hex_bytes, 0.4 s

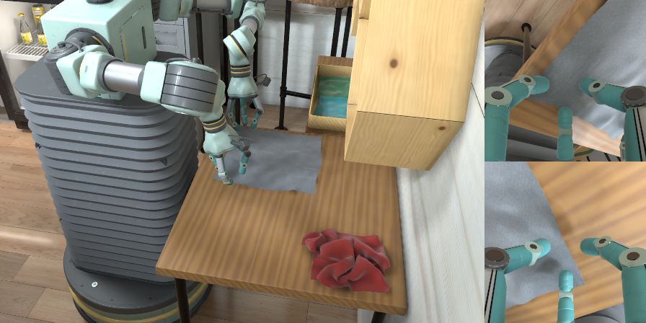R -27 813 987, 25 97 -5, -92 22 -32, 40, tips 0 -27 147, 24 14 146, -25 15 147. L 11 811 1225, 8 96 -27, 88 -20 -43, 39, tips 0 27 146, 24 -15 147, -23 -13 147. Base. Camera 846, 0 62 79, 100 0 0

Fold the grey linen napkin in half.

90A69186F88685B7ECB0A8007E380081480A8017F28007F091A9C282B7549EC9D4B2180081880081C8017FC7E27EE801800800800
